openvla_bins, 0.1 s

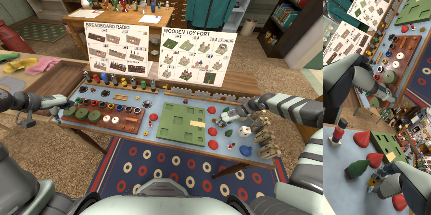R 348 101 699, 0 60 80, -100 4 -3, 18, tips 12 24 104, 20 54 106, 6 55 105, -9 34 53. L -381 23 508, 0 59 81, -52 69 -51, 61, tips 12 11 103, 13 -89 104, 5 -36 62, -9 -34 55. Base. Camera 1398, 0 -59 -80

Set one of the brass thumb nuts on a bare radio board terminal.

127 123 122 128 128 128 11 128 128 128 128 128 128 128 128 128 128 128 128 128 128 128 128 128 128 194 128 128 128 128 128 128 128 128 128 128 128 128 128 128 128
